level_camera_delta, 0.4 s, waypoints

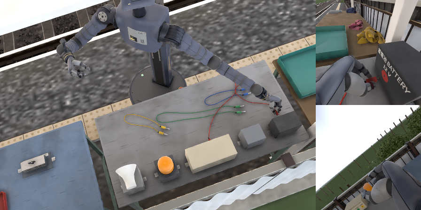R -518 1447 860, 94 12 -31, -28 -20 -94, 13, tips 15 27 125, 15 66 125, 6 44 74, -10 40 66, -22 39 60. L 595 1880 761, 20 78 -59, -95 0 -32, 2, tips 17 -35 124, 16 -59 126, 7 -45 63, -10 -43 57, -22 -42 52. Base. Camera 1930, -8 91 40, 100 9 0

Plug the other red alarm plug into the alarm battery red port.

R500500500500500500499t500500500i500500500m500500501r500500501l501500500 L504499493498501499498t500493498i501508498m500500500r500501500l501501500
